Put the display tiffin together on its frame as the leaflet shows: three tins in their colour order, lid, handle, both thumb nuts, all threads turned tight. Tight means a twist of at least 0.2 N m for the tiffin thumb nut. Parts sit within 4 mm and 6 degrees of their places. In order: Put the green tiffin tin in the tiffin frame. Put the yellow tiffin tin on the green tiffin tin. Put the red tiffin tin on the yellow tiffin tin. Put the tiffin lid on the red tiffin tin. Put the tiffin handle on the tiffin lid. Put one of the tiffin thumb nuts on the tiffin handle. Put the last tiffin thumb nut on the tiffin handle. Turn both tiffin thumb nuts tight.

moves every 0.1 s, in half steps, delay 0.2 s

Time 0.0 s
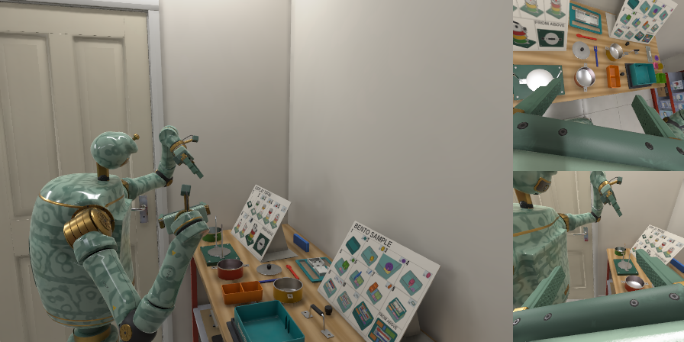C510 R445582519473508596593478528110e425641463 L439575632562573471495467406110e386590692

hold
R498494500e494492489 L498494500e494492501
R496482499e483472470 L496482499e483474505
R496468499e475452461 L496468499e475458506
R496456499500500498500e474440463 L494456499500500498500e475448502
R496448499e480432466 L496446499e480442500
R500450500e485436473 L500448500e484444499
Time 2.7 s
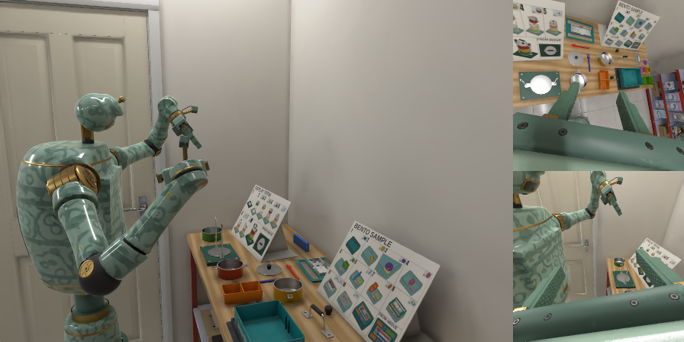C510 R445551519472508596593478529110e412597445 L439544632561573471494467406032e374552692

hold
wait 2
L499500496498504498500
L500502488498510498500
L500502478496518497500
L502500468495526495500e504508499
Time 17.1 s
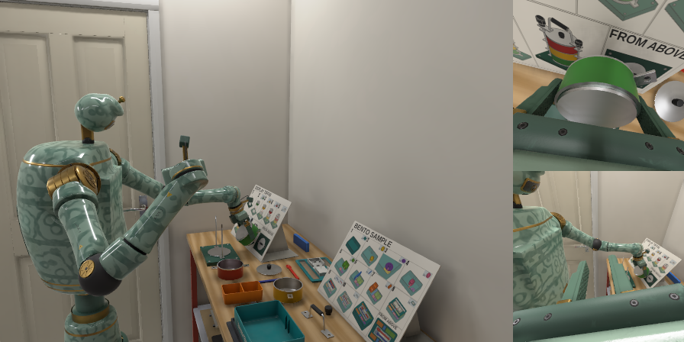C510 R445551519472508596593478529032e412597444 L491647664543589514539496408107e392606663

L484444489508514467500e439518532
L483448483510512465500
L484452477510512465500
L485456469510512465500
L486464463510510467500
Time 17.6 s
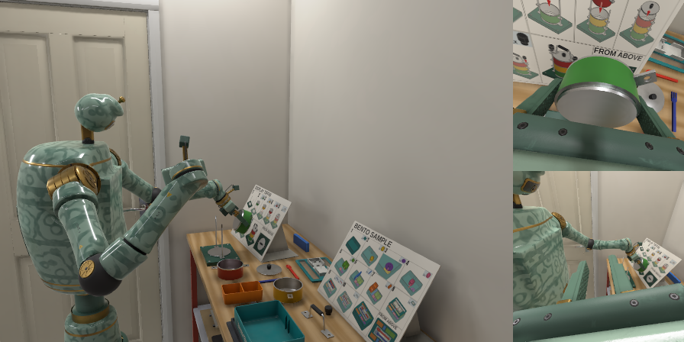C510 R445551519472508596593478529032e412597444 L486634661568572515527494404107e379609670

L490470457512510466500
L491476452512510466500
L490480445512510466500
L490482441512510466500e470540464
L492484442512508466500
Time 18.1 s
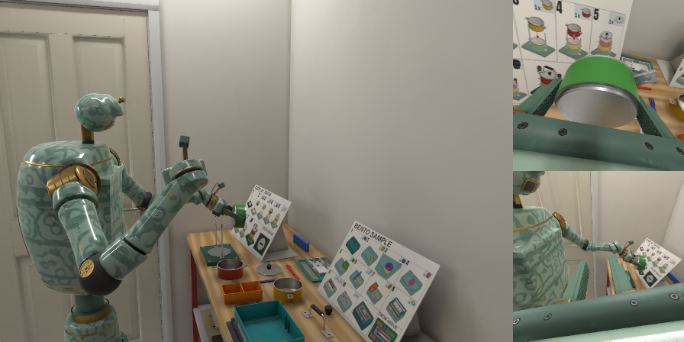C510 R445551519472508596593478529032e412597444 L483624651588545513516498401107e368615671

L491484439512506466500
L489484439512506466500
L488484441512506466500
L488484441513506464500
L488482441513504464500
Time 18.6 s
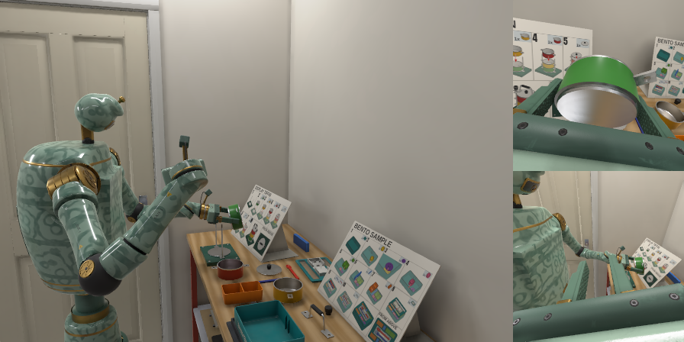C510 R445551519472508596593478529032e412597444 L479619633599510510509506401107e359627656

L486482441515504464500
L486482441514502466500e482528421
L486484441514502466500e496516446
L486482441513502464500e512504480
L485480440513502464500
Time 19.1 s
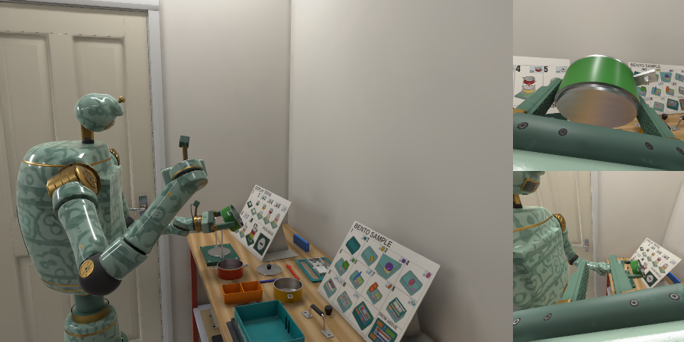C510 R445551519472508596593478529032e412597444 L476615617597477506510515402107e354636637

L483480440513502464500
L483480440513500464500
L483480440513500464500
L482482442512500466500
L482484444512498468500
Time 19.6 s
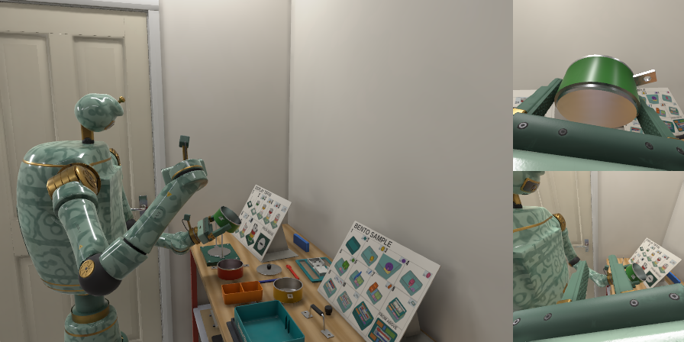C510 R445551519472508596593478529032e412597444 L472610600584446502516523404107e363635634

L486488457509498473500
L491490470506500481500
L495494485
hold
hold
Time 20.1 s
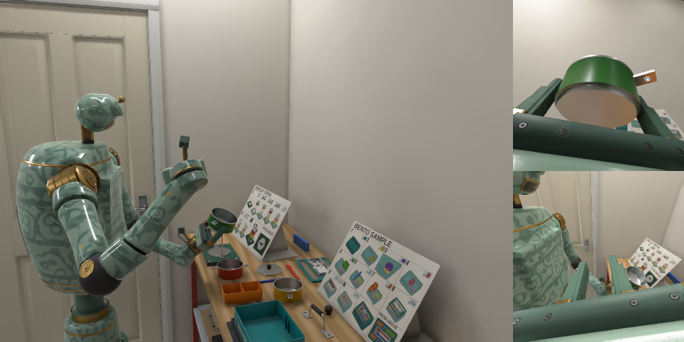C510 R445551518472508596593478529032e412597444 L468608588569427497523525406107e370634628

hold
L500498500500500498500
R498488500e495484493 L500488500e506488503
R498472500e492460488 L500470500e507468505
R496458501e490446488 L498456502e505454507
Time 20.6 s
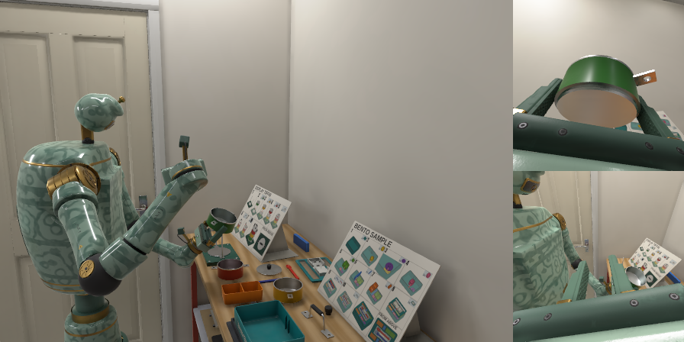C510 R445551519472508596593478529032e412597444 L468607588568427497523526406107e370634629

R496450501e494440489 L498450502e505452507
R498448500e498442491 L500448502e505454507
R502454500e497448493 L500454500e503456505
R502460500e495452495 L500460500e504456503
R500470500e491458494 L500470500e504456499
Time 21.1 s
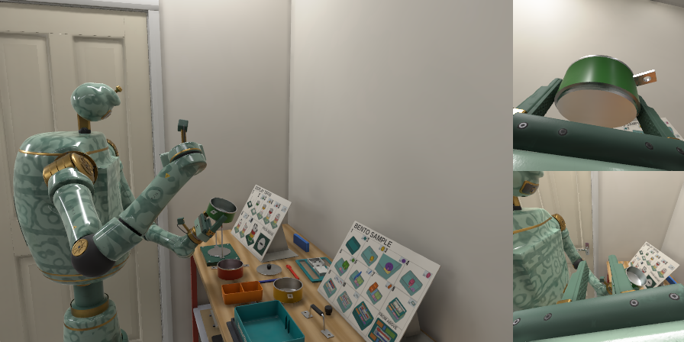C510 R444538518472508596593478529032e411580441 L468595588568427497523525406107e371621631

Re489472494 Le505470497
hold
hold
hold
hold
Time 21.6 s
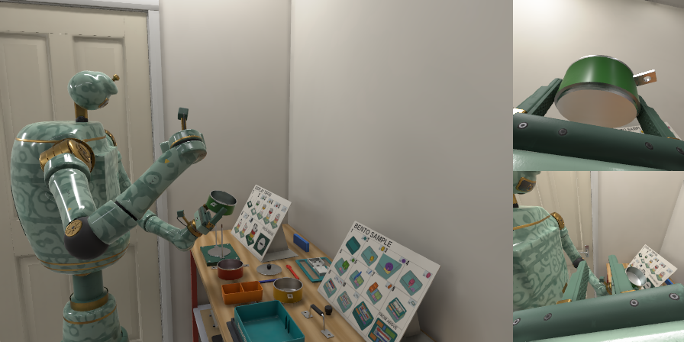C510 R444533518472508596593478529032e409574440 L468590588568427497523526406107e372614630

hold
B502500505
B506499514
B510498524
B515498534
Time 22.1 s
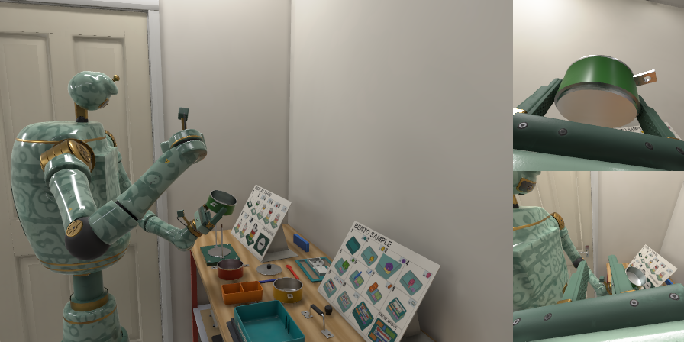C510 R445533519471508595593478530032e413574442 L468590590568427498524526406107e372614631

B519498543
B522498551
B525498558
B528497564
B529497568
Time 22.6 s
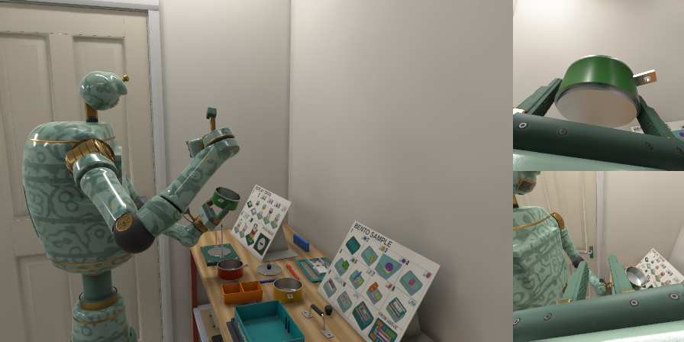C510 R460533536457508590587478544032e442574456 L472590609568427508539526411107e369614635

B530498571
B531498571
B531497571
B529497568
B528497564
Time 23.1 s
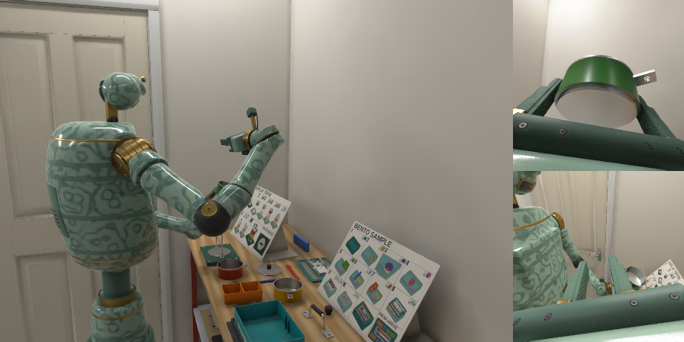C510 R478533569435508575572478565032e482574487 L470590643563427526561526425107e364614641

B526497558
B522498552
B519498544
B515498535
B510499525
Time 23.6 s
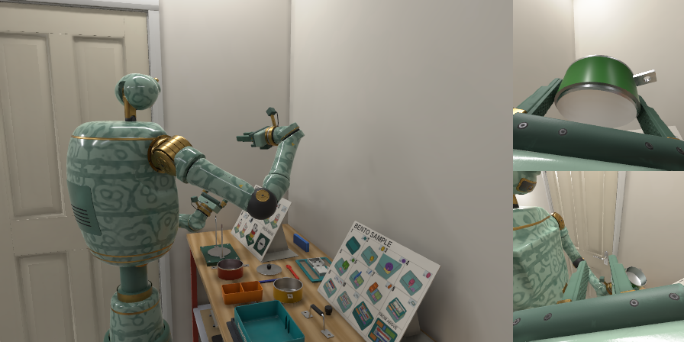C510 R486533600419508559556478580032e507574519 L462590670556427539576526440107e360614644

B506499514
hold
hold
B500500500
R498498500
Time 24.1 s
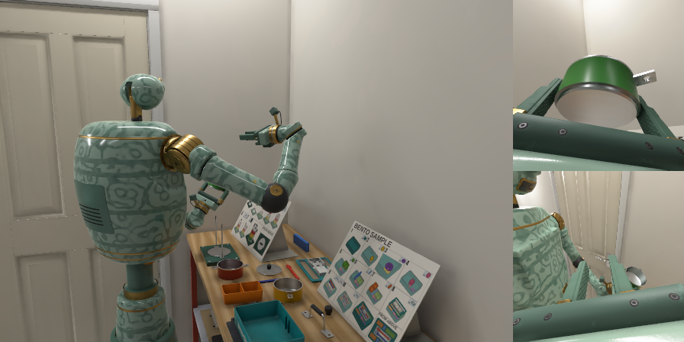C510 R487533609416508553551478583032e512574527 L458590677553427543580526445107e358614645

R499494504502500502500
R497488506507498505500e501500504
R496480509511498508500e503496505
R497474514512500512500e503496507
R499466516515500517500e502498509
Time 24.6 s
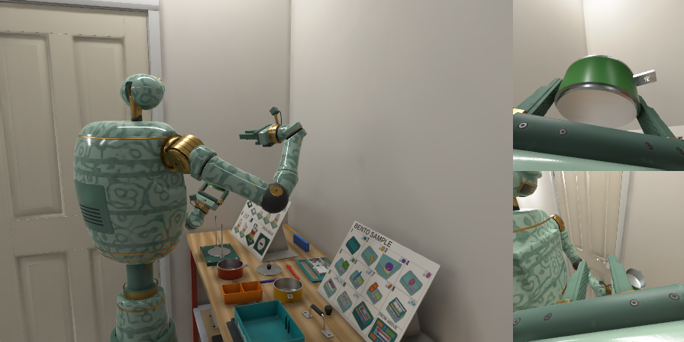C510 R487532610415504553551477583032e513574528 L458590677553427543580525445107e358615645

R502460521519500520500e502500509
R506454525518502524500e504498513
R511446528519506528500e504498513
R517442532521508532500e504498513
R526438535520512536500e503498515
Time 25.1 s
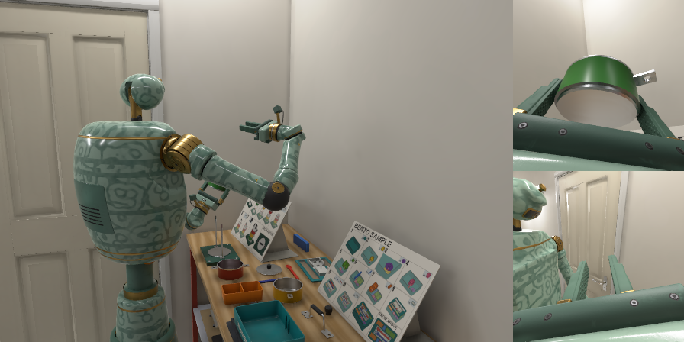C510 R487521616417481552556474579032e514572531 L458590677553427543580525445107e358614645

R535436541519516540500e505498517
R545436545514520543500e505496517
R554440551510524547500e505496519
R563448556504526547500e504496521
R570462562495528548500e504496521
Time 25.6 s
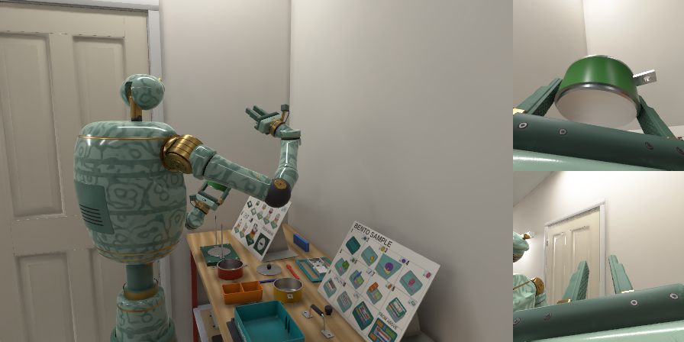C510 R497504627438446557574485566032e515571537 L458590677553427543580525445107e358614645

R571478568487530548500e504494521
R568500575477530547500e504494523
R558524582466526543500e504492525
R545548588456522539500e503494527
R529570587447516533500e503490527
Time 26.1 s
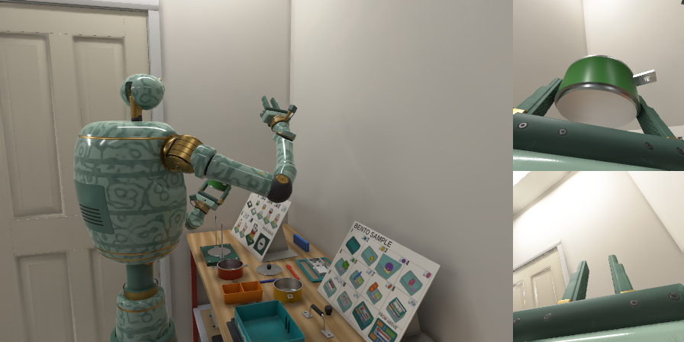C510 R513498644478434572586521546032e517569542 L458590677553427543580525445107e358615645

R509592583440510526500e505486527
R486610575433502520500e505486529
R470620564428496513500e502488533
R456624551427488509500e501482537
R446620537430482505500e501482541
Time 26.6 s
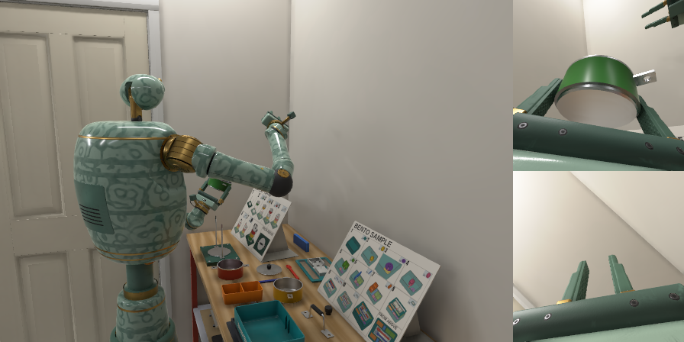C510 R519519667502475597579559514032e518566549 L458590677553427543580525445107e358615645

R444612526433478502500e499482551
R448600519435476500500e495480558
R449588513437474499500e492476566
R450574509443472498500e487478573
R454558506448472497500e480478574
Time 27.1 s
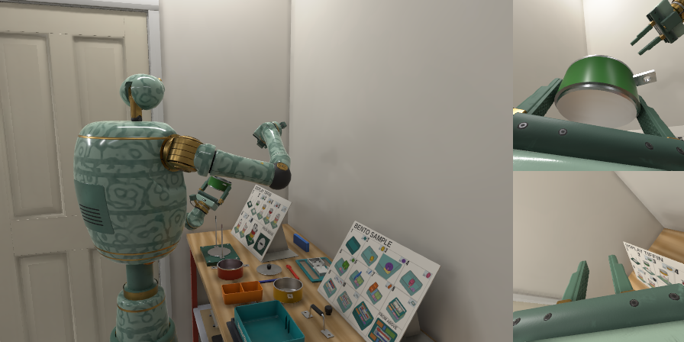C510 R505553677484543589577561484032e517561566 L458590677553427543580525445107e358614645

R455546502452470497500e476474575
R456536498458470496500e475472571
R458526496463470493500e472472564
R463516493467470492500e471470560
R465510490471470493500e470472553
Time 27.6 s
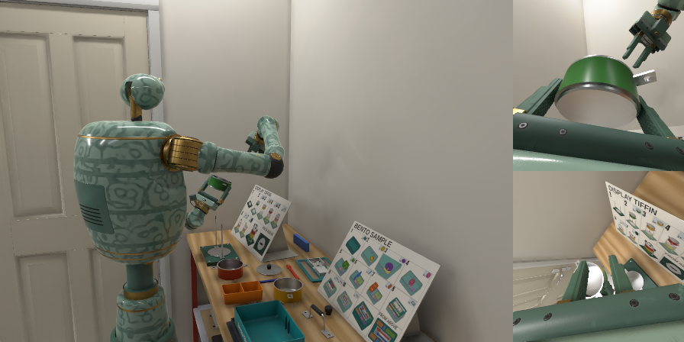C510 R492567678466577554584551481032e510555585 L458590677553427543580525445107e358614645

R472506489477472492500e474474544
R475502491481474492500e472478540
R479500492483476493500
R483498493487480494500
R487498494489484494500
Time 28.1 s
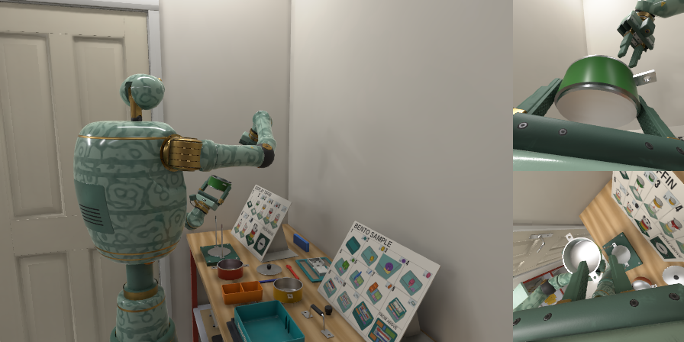C510 R484569676461589524591542494032e503548597 L458590677553427543580525445107e358614645

R489498494492488497500
R492496497494490497500e485496516
R496498497e490500510
hold
hold
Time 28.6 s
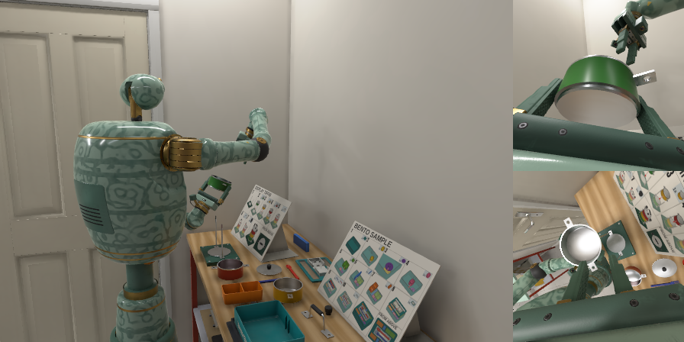C510 R482568674462592512593538502032e499545601 L458590677553427543580525445107e358614645

hold
hold
R489528504500498500500
R479558506
R470578509
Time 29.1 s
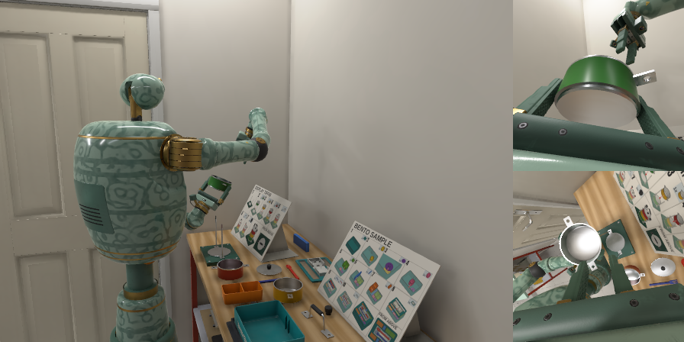C510 R481569675463592512593537502032e499546601 L458590677553427543580526445107e358614645

R468586510500498500500
R472574509
R478556508
R481546505
R483540503500500500500
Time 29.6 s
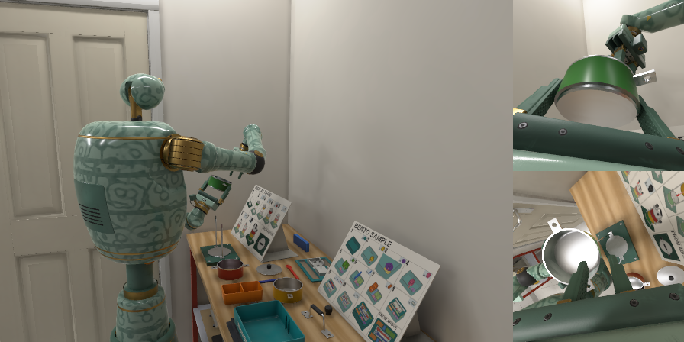C510 R474590677462592510593537504032e495560602 L458590677553427543580525445107e358614645

R485536503
R487530504
R489518502
hold
hold
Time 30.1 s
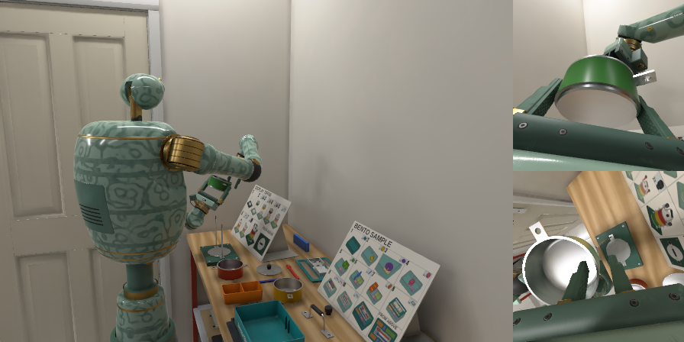C510 R470600678462592510593538504032e492565602 L458590677553427543580525445107e358614645

R500498498500500500468
hold
hold
hold
hold
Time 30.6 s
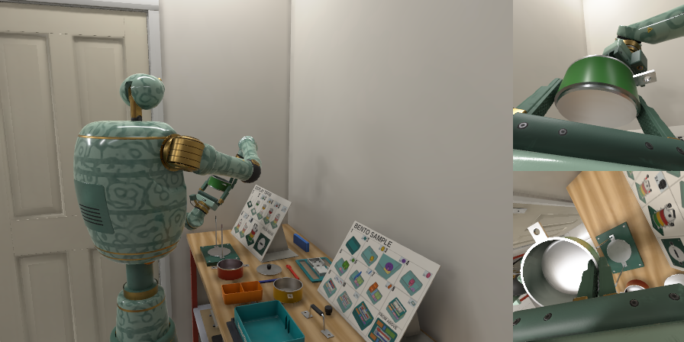C510 R469600678462592510593538504003e492566602 L459590677553427543580526445107e358614645

hold
L498498500500500498510
hold
L493504495
L486516489
L479526484
L477530482
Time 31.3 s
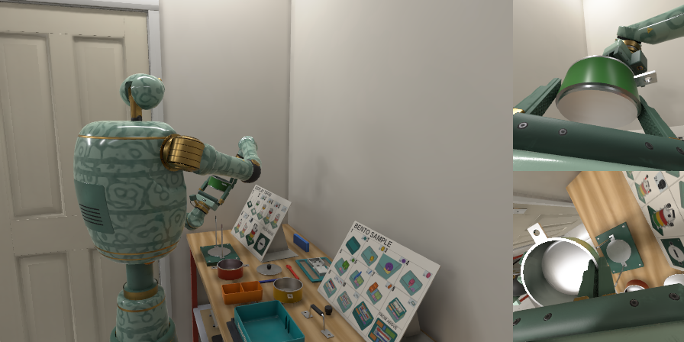C510 R469601678462592510593538504003e492566602 L458591676553427543580525445110e358615644

L471534480498502502500
L461542481495502503500
L452538495487504506495
L450526519474508509500
L449516535467510512495
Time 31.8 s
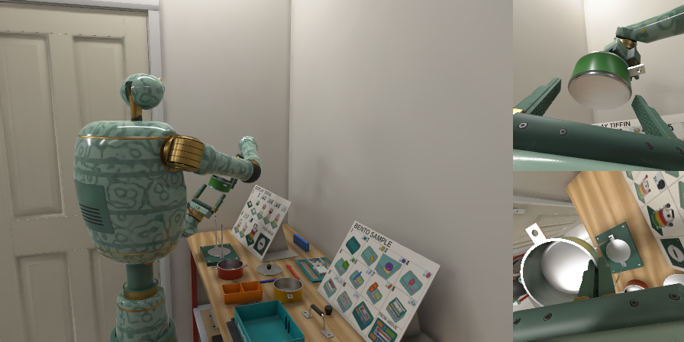C510 R470600678462592510593537504003e492566602 L449601672555429545579525444110e348617640

L450512542463510514500
L450512542463510514495
L448512539461508513500
L446508539461506513496
L446506539461504511500
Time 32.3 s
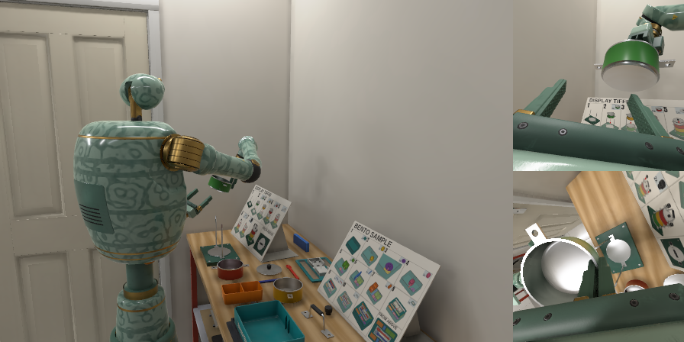C510 R469600678462592510593537504003e492566602 L436606682567454558570513430095e326613643

L455504532461502511495
L471504523461502511500
R501508492503500496500 L481504513459500511495
R502522480504502489500 L486506510459498511500e482488511
R502536466506502481500 L489506506461498511495
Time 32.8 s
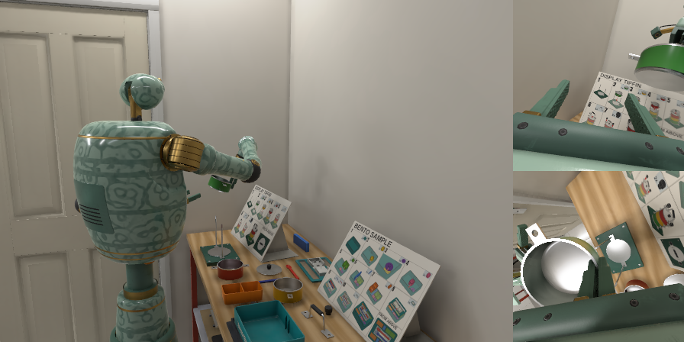C510 R469600678462592510593537504003e492566602 L425607690573482566566496425086e313609642

R502548456507500473500 L491506506459496511500
R501554451509500471500 L489508506459494513495
R501556449509502471500 L487508506459494513500
R500554453507502473500 L487506504459492511495
R501554464505502474500 L487506504461490511500
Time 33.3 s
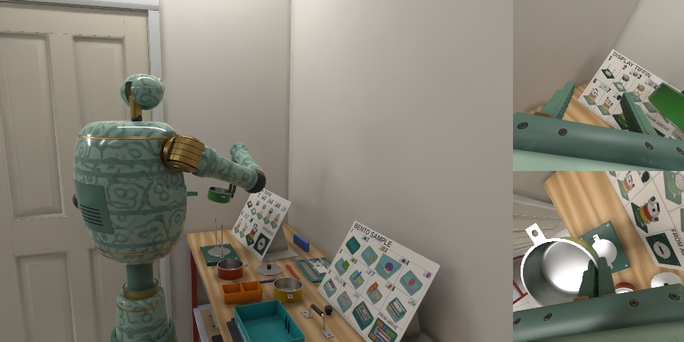C510 R470613668485597518599515505003e498577589 L421609693571519567570473434071e310604649

R500554476503500482500 L487506504461488513495
R500554488 L487504506461488513500
R499550494500500500500 L487504504461488513495
R498544498 L486504501461486513500
R498530500 L486502499463484514495
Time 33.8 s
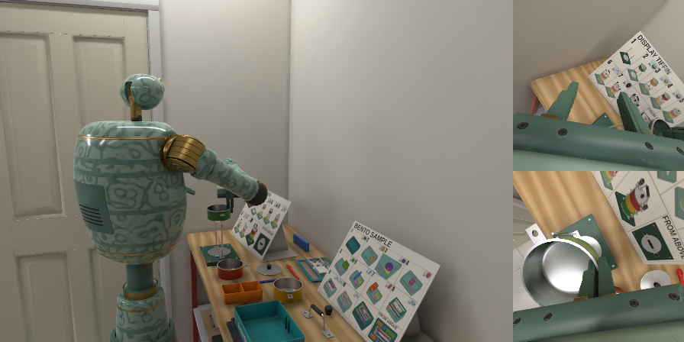C510 R470628661501598522600498505003e497585582 L418610694561550561579461453056e315604655

L486500501465482514500
L486500501465482516495
L486502501465480516500
R500500498 L484502501467478516496
L484500501468478519500
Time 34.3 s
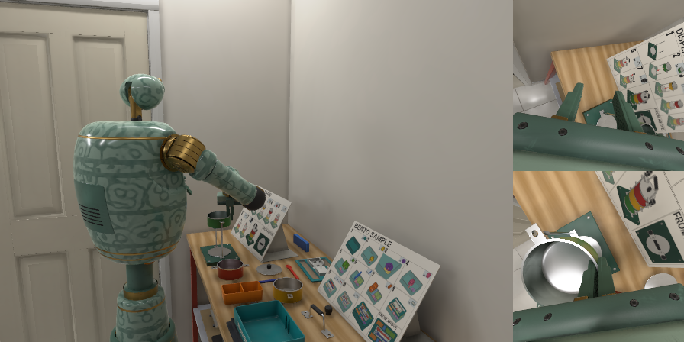C510 R470633661501598522600498505003e496587582 L414611695547574549588459477046e325605659

L487498502473482515500
L491498502480486511500e516476535
L491500502488490508500e500474531
hold
L498500498498500502497
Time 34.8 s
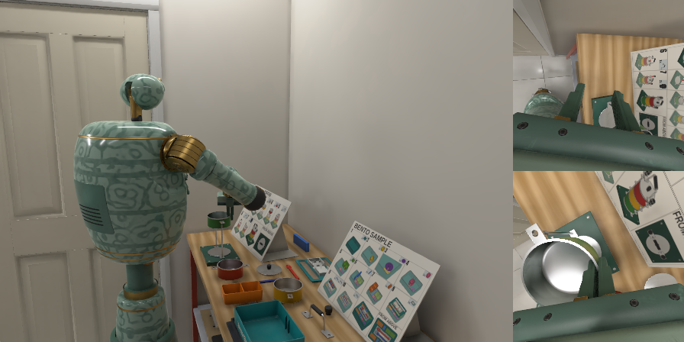C510 R470634660501598522600498505003e496587581 L410611695527591532595470503042e335601668

hold
R500498500 L500498500500500500500
hold
hold
hold
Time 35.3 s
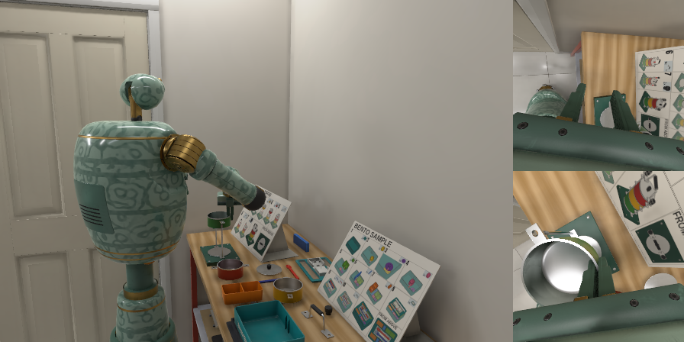C510 R470634661501598522600498505003e496587582 L410611695526591531596471505039e335601668

hold
hold
hold
R498496498
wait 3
R500506500498502502500
R498512500493504503500
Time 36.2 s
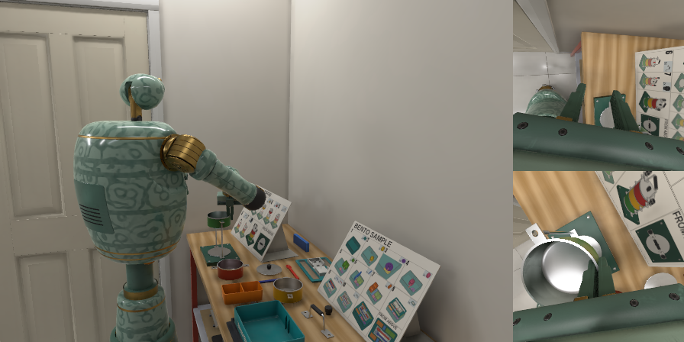C510 R470633660501598522600498505003e496587581 L410611695526591531596471504039e335601668

R498510498
hold
hold
hold
R498498500
hold
